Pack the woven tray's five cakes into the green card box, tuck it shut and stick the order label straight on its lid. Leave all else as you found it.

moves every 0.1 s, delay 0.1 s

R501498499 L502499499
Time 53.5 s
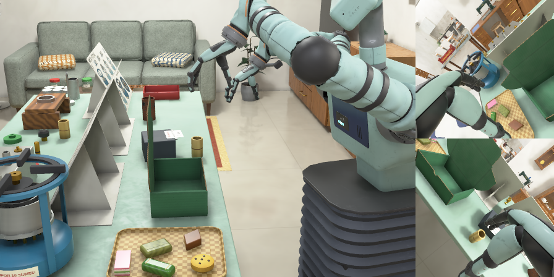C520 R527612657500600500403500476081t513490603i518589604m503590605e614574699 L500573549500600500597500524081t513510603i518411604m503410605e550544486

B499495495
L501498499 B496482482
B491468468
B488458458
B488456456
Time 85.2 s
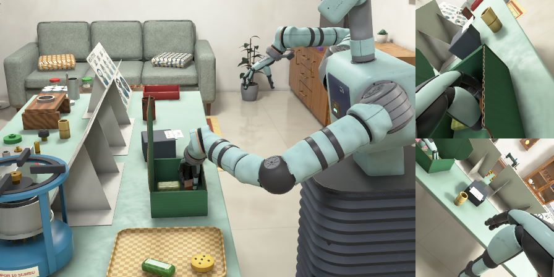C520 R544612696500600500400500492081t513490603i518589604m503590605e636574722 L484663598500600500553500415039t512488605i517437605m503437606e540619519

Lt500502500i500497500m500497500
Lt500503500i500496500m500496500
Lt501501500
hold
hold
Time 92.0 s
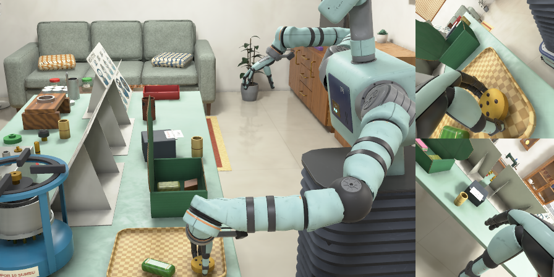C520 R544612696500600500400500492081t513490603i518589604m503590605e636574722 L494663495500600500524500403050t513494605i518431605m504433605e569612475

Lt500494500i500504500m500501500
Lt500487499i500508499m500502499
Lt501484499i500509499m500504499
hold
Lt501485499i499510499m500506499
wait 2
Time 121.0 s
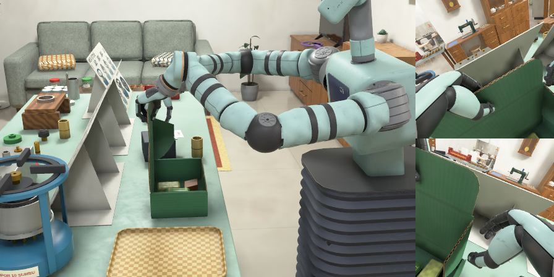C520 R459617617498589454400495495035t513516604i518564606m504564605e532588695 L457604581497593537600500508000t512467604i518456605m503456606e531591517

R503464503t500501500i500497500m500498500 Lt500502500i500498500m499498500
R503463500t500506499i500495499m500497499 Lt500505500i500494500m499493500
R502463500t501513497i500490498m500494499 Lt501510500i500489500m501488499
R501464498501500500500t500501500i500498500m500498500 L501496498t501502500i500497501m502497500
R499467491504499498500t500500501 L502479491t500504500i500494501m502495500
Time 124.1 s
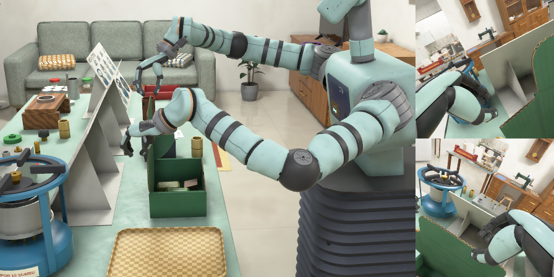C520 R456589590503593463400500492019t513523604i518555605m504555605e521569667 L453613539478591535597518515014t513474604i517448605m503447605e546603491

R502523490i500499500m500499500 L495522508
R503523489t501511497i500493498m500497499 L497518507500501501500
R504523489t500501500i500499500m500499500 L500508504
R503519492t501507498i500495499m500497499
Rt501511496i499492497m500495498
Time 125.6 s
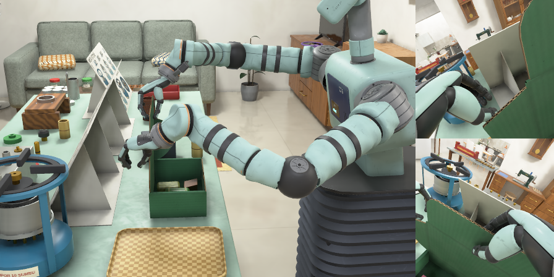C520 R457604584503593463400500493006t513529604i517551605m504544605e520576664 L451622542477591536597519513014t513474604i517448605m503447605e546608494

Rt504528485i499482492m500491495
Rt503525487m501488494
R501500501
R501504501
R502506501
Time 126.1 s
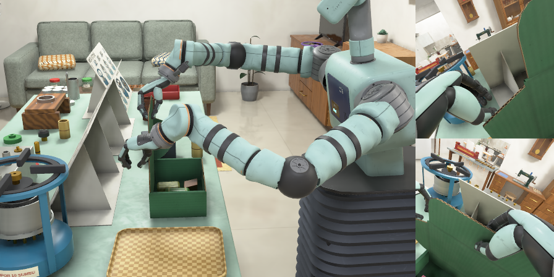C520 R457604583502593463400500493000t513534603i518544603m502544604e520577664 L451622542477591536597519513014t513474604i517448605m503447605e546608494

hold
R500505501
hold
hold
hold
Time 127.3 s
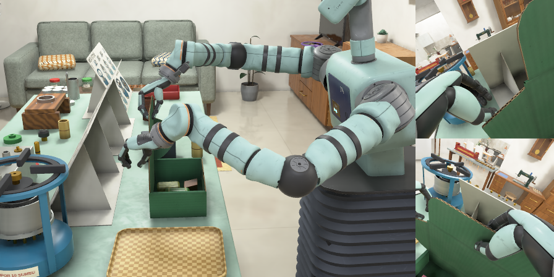C520 R458604584502593462400499492000t513534603i518544603m502544604e520577664 L451622542477591536597519513014t513474604i517448605m503447605e546608494

L516500498500500499500t500503500
L513499500501501498500t500505500i500497500m500497500
L511500502501501497500t500507500i500497500m500497500
L510499504501501497500t500507500
L510499506501501497500t500509500i500496500m500496500
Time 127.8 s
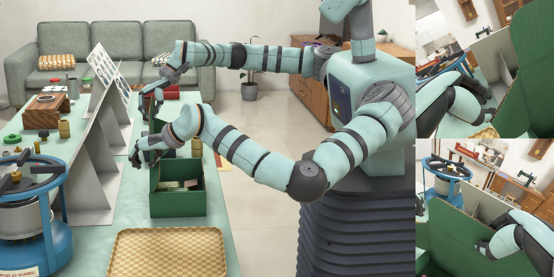C520 R458604584502593462400499492000t513534603i518543603m502543604e520577664 L459622542480591537598517513018t513475604i517445605m503444605e550609490

L510499508502502497500m500497500
L509499510502502497500t500510500i500495500m500495500
L507499511502501497500m500497500
L505499513502501497500t501511500i500495500m500495500
Rt501525487 L503499514503502497500m500497500
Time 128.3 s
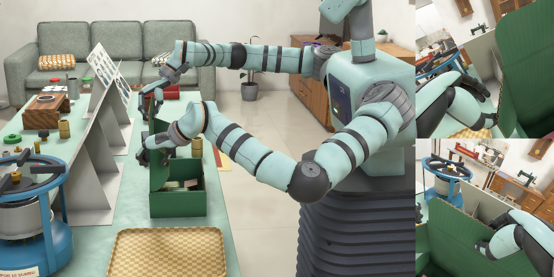C520 R458604583502593462400499492000t513534603i518543603m502543604e520577664 L464622546485590540599511511033t512484604i517439605m503439605e550609489

L500499515504502497500t502510500i500495500m500495500
L498500515505502497500t502507501i500498500m500498500
L498500515506502497500t503504501
L498500513507501498500t503499501i500502500m500502500
L498500512507501498500t502495500
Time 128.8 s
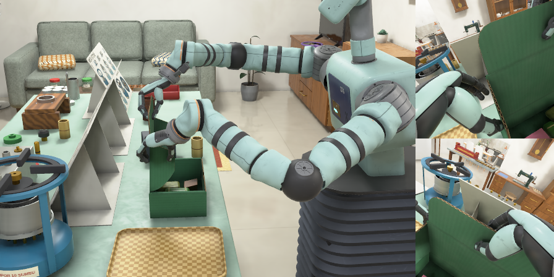C520 R458604583502593462400499492000t513534603i518543603m502543604e520577664 L464622553492587548600505508046t511493604i517434605m503434605e548609493

L497500511507501499500t502492500i500505500m500505500
L496500510508501500500t502497500i500502500m500501500
L496500509510500500500t502484498i500510498m500505498
L496500508510500500500t503471494i500517496m500510497
L496500507510500500500t504468492i500519495m500511497
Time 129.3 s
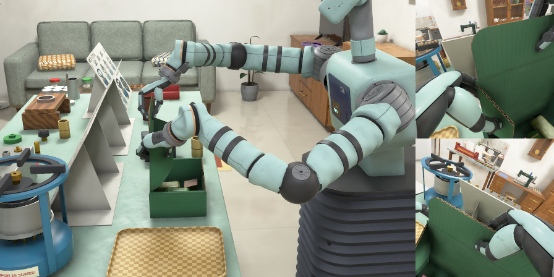C520 R458604583502593462400499492000t513534603i518543603m502543604e520577664 L462623559495579561600502507039t511490604i517439605m503438605e547613496

L496500507509500501500t504477493
L497500508509500501500t503485495i499516494m501507498
Rt504526486m502492496 L498499508508500501500t501491497
L498499507507500501500t501487495i499519492m501511497
L498499506506501501500t502487495m500510498
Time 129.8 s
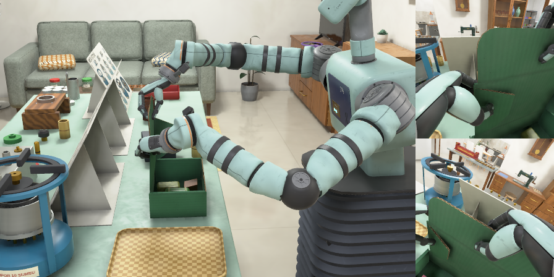C520 R458604583502593463400499492000t513534603i518543603m502543604e520577664 L460623562494568573600502507003t513466600i516452602m504450602e548617498

L498499506506501500500t503485494i500517493m500509498
L499499506t503482492i497517493m500508498
Lt504480491m500508498
Lt504479491i499517493
Lt504481492i499515493
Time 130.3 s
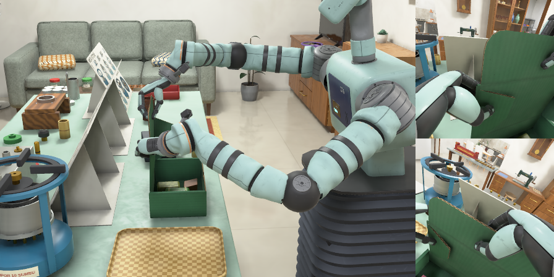C520 R458604584502593463400499493000t513534603i518543603m502543604e520577665 L459623562494562579600501507001t511468602i518456603m504455603e549619499

Lt503484494i499512495m500506498
Lt503488496i500510496m500504498
Lt502493498i500506497m500503499
L502500506497500500500t501497499i499503499m500501500
L504500505494500500500t500500499i498500500m501500500
L505500503492500500500t500501500i499499500m500499500
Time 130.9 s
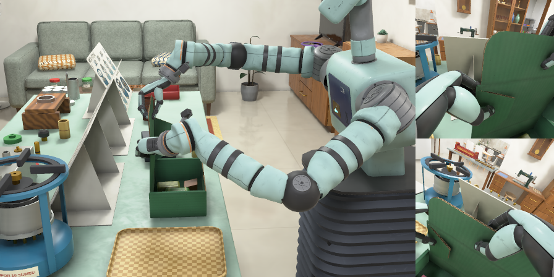C520 R458604584502593463400499493000t513534603i518543603m502543604e520577665 L459622562493563577600502507002t511469602i517455604m503454604e548618498

L505500501492500499500i499501499m500501499
L506500499491501499500i500501499m500501499
L505500497490501499500t501502500i500501499m500500499
L505500495490500499500t501510501i500493499m500492499
L505500493490499499500t502508502i500497499m500497499
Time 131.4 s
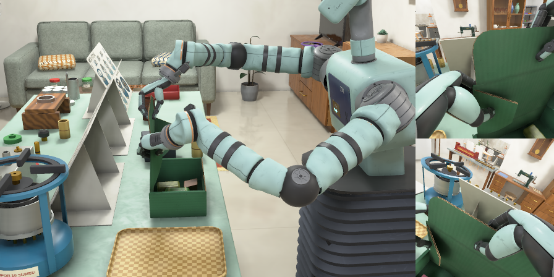C520 R458604584502593462400500492000t514534603i518543603m502543604e520577664 L461622561494574567600502506011t510471602i517448605m503447605e547615497

L505499491489499499500t503513502i501492499m501492499
L504498490490499500500t503510501
L504498489490499501500t503515500i501490499m501490499
L503498488490499501500t500505500i501494500m500495500
L503498488492499502500i501495500
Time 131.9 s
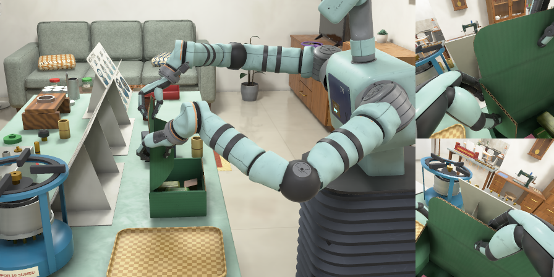C520 R458604584502593462400499493000t514534603i518544603m502543604e520577664 L463623556493585552600503508038t514487604i517437604m504437604e547610494

R501506500500501501500e500500500 L503496488495499502500t499500500i500497501m500497501
R502506500500501508500 L502488486497499501500t499505500i500494501m500493501
R504505500500500516500t502526486m502491495 L501479485
R505505500499500518500 L501472488
R504506500499500518500 L501467493
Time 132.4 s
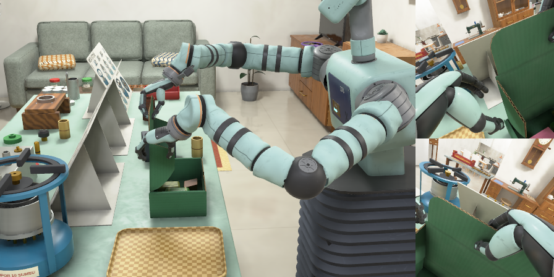C520 R458604584490592462401487493000t514535603i518544603m502544604e520577668 L464618548490589545599507509053t513493604i518428605m504428606e549606489

R504506500499500519500 L501464497
R504507500499500519500t502523488i499484492m503490495 L501464499
R504507500499500519500 L500463500
R504508500499500519500i499482491m502488494 L499466502
R503509500498500519500 L496480512496500496500
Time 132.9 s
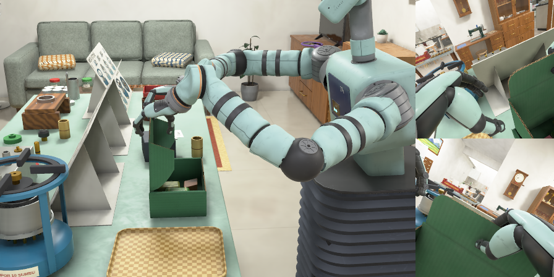C520 R459604584459582460412453494000t514537602i516546604m506545605e522586674 L465599546490589545599507509056t512495604i518427605m504426606e546595489

R502510499498500520500e504527502 L492494523492501492500
R502511500499500520500t503523487i500484492m503491495 L489500529490502491500
R502511500499500520500 L488502530489502491500
R503512500499500519500 L489502529489501491500
R504512500499500519500 L490501529490501491500
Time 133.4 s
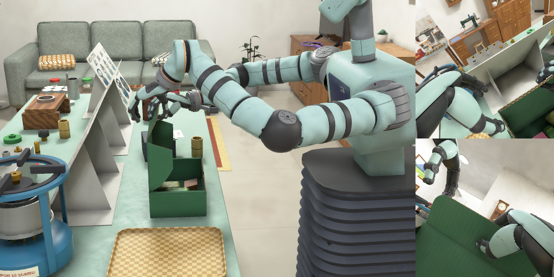C520 R460606584432560458435424496000t514538601i514547604m502545605e524599676 L461595557504595532600494507056t512495604i518427605m504426606e536584503

R504513500498500518500e506523498 L490501529490501491500
R503513500498500517500 L490501527490501491500
R502513500499500516500 L494500517494501495500
R502513500499499515500
R502514500499500515500 L500500500
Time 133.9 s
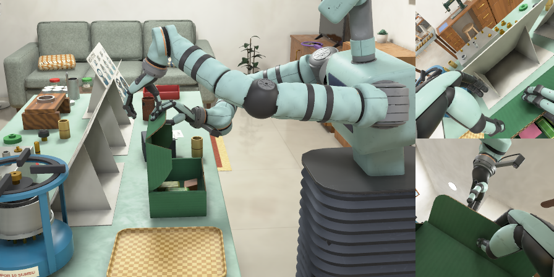C520 R461608584416533457465407498000t514540601i513549604m503548606e527610675 L456596570520597516598479507056t512495604i518427605m504426606e529574526

R501513500499500514500 L500502500
R500511500499499508500 L502510502
L504518503499500500500
R499505500500500499500 L504522503
L505522503
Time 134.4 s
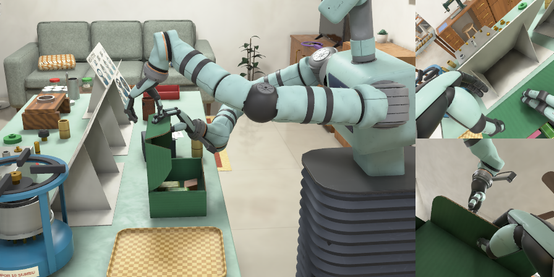C520 R462611584411515456484401499000t514540601i513549604m503549606e529616673 L457600571519597515598480507056t512495604i518427605m504426606e529577525

R500504500500500499500 L505522503
Rt502515492i503484494m501489495 L505520503
Rt501506498i501495499m500496499 L503514502
Rt500502499i499502500m500501500 L502508501
Rt501502498i499504500m500503500 L502504501t502501501
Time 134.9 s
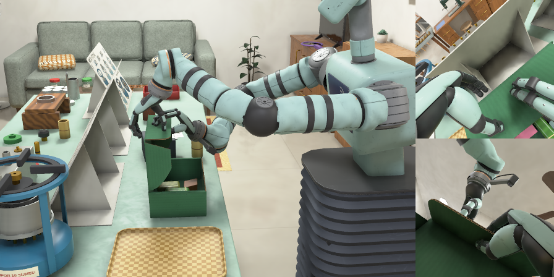C520 R462612584411515456484401499000t513536603i515547604m503548606e529616673 L459611572519597515598479507055t511494604i518427605m504426606e529584522

Rt501502498i499505500m500503500 L502504501
Rt501501498i499504500m500503500 L502504500
Rt500496500i499507501m500507500 L502503500t503499500
Rt499486501i501512501m500511499
Rt499482502 Lt503497500
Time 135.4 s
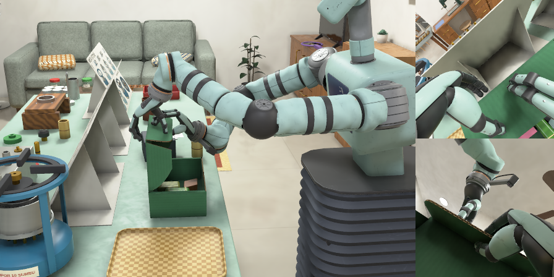C520 R462612584411515456483401499007t514533602i513553604m502553606e529616673 L459612572520597515598479507059t512498605i518427605m504426606e530585521

Rt499484502i503506501m501505500 L501501501t503496500
Rt500493501i503501500 Lt502495500
Ri503499500m501500500 Lt503494500
hold
R503499501t500502500i501499500m500499499 Lt503494501
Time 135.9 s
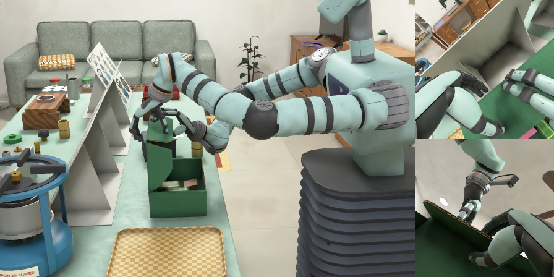C520 R462612584411515456483401499033t513516604i517562605m503562606e529616673 L459613572520597515598479507059t512498604i518427605m504426606e530585521

R516499506t500504500i500499500m500498500e503501508 L501501500t502494501
R532500511t500501500i500499500m500499500e508504518
R540501515t500504500i500498500m500499500e512508521 Lt502494500
R539501516500500500500t500497500i500502500m500502500e513508522
R528503519503500495500e512500524
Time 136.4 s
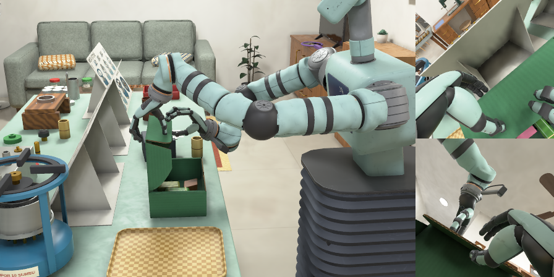C520 R473613588411516456483401499029t513519604i517560605m503560605e533618680 L459613572520597515598479507056t513495605i518427605m504426606e530585521

R516507521506499490500e510490527
R509509523508498487500e508483529 Lt501496500
R505510525509498485500e508479529
R503510526509499485500e508476527
R503510525509499485500e508473524 Lt501497500
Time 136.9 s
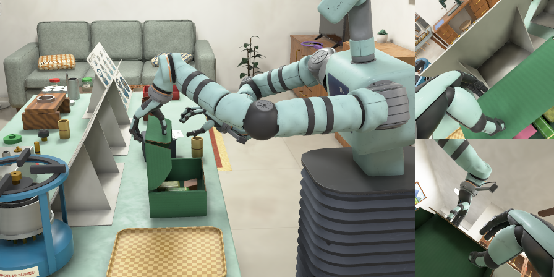C520 R482618600417537458465407487034t513516604i518563605m503562605e538612695 L459613572520597515598479507055t513494604i518427605m504426606e530585521

R503511523509499484500e507473521
R502512521509499484500e507473518
R502517519509499485500e506476514
R501524517509499485500e503479509 Lt501498501
R500534511509498485500e499491502
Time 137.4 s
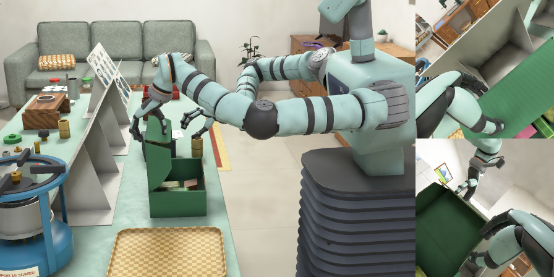C520 R483627613433565465441424472034t513516604i518563605m503562605e542598706 L459613572519597515598479507055t513494604i518427605m504426606e530585521

R499542505509498485500e495501495
R499536502506499490500e495507493 Lt501498500
R500524500503500496500e497509494
R501518499
R501514500 L501499500
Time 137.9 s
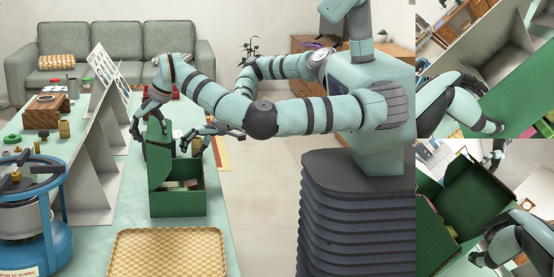C520 R483646617449581473428442462034t513516604i518563605m503562605e542598705 L459613572520597515598479507056t513495605i518427605m504426606e530585521

R501509500
hold
Ri500498500
Ri500497500 Lt501497500
L501500500
R500500499501500499500i500496500 L509505500
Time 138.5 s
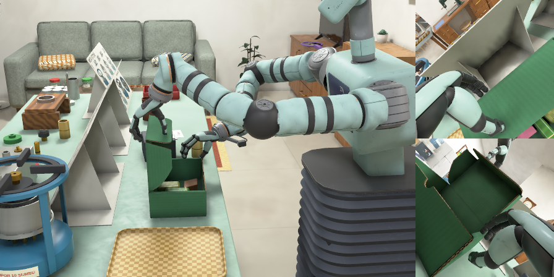C520 R484650617449581473428442462035t513516604i517565605m503562605e542601705 L459613572519597515598479507056t512495605i518427605m504426606e530585522

L517510500
Ri501495500 L521513500t502497500
L523515501
L522516501
Ri500494500 L519516501t501499500
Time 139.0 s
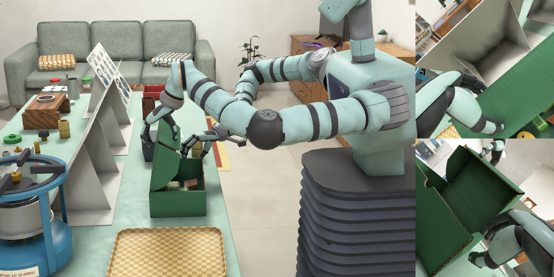C520 R484650617449582473428442462035t513516604i518564605m503562605e542601705 L467619573519597515598480507055t513494604i518427605m504426606e532590514

L517514500500500505500
L517513500500500511500
L516512500499500514500e510520485
Ri500494499 L515511500499500515500i499500500m499501500
Ri500493499 L513511500499500516500t500497500m499502500
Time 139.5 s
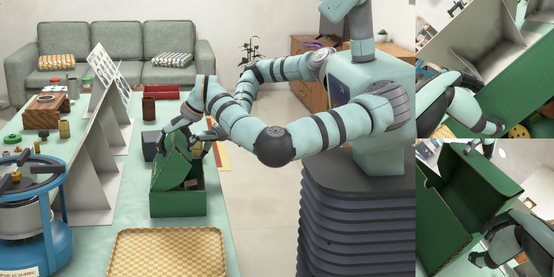C520 R484650617449582473428442462034t513516604i518564606m503562605e542601705 L476626573505599514600494507058t514496604i518426605m504425605e536597506

L512512500499500516500
L511513500499500517500t499497500
L511513500499500517500t499496500m500502499
L510513500499500517500
Ri500492499 L509514500499500517500
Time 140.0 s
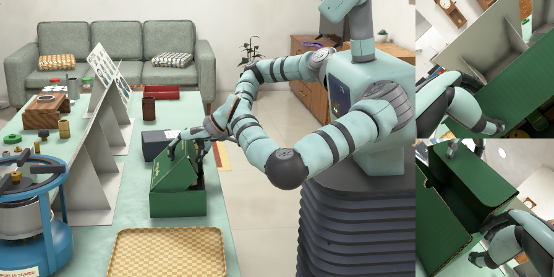C520 R484650617449581473428442462034t513516604i518564606m503562605e542601704 L482632574474596512597525506057t514496604i517426605m503426605e542608500

L507513500499500515500
L506512500499500513500t498497501
L504508500499500508500
L501503499500499503500m501501501
Ri500492498
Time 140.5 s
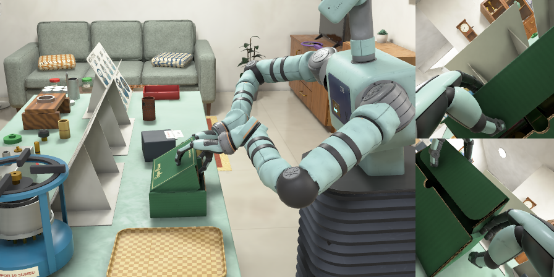C520 R484650617449581473428442462034t513516604i518564606m503562605e542601704 L485638574452587511588548505056t513495605i517426605m503427605e548617499

L499500499500500501500
Ri500491498
Lm500501500
hold
L499504500499500504500e499500501
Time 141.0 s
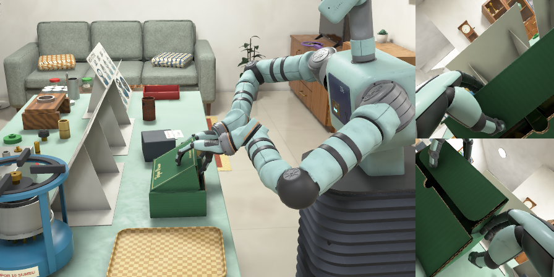C520 R483650617449581473428442462034t513516604i518563605m503562605e542601704 L485638574451587511587548506056t513495605i517426605m504427605e548618499

L499507501499500507500t499498500
L500507501500500506500
L502507500m500499500
Ri500491499 L501506500500499498500
L500503500500499492500m499500500
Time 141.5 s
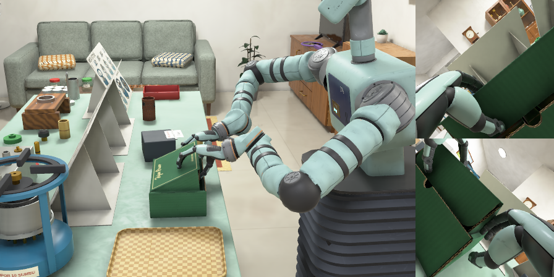C520 R483650617449581473428442462034t513516604i518563605m503562605e542601704 L485641575446583511584554506056t512495605i517426605m504426605e549620499

L499502499501500488500t501499500
L499501501500500486500t501497500i500502500m500502500
R500499501 L506498512494497485500t500498500i500501500m500501500e485494521
R500495503500500499500 L515496524489495484500t500499500i500499500m501501500e480500540
R501492505i500491499 L517497521491497486500i500499500m501501500
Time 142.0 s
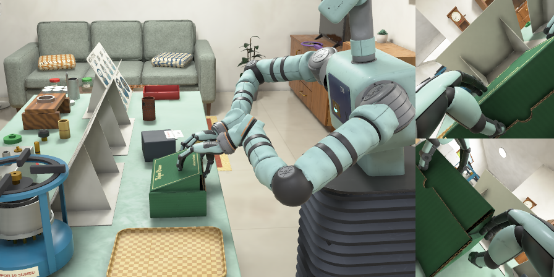C520 R483649617449582473428442462033t513516604i518561605m503562605e542601705 L488642578466594505594534507059t512496605i517426605m503423605e545618503

R502490507i499494499 L515501510496499490500t500502500i500498500m500499500
R502488505i500502500 L512504502499500493500t500502500i500498500m500499500
R501488503i500507501 L509506500500500493500t500502500
R500490502i500508501 L506506499500500493500
R500491501 L504506499500500493500
